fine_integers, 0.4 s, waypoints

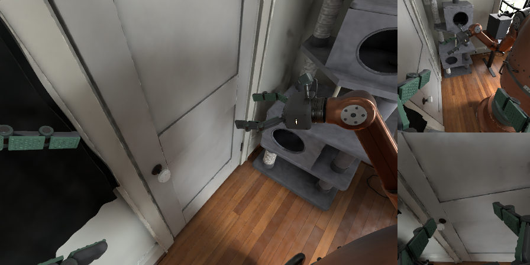R 488 -391 1013, 91 19 -36, 20 -98 -2, 126. L 454 55 1221, -19 -81 -56, -90 37 -22, 138. Camera 253 47 1456, 48 -47 -74, -74 -66 -7
48783,-39097,101326,-24771,-2305,-16992,12559,45426,5505,122067,11807,-19941,8867,13800

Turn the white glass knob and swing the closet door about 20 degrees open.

52895,-30332,90890,-24031,-1652,-19041,10191,45419,5527,122074,11799,-19932,8879,13800
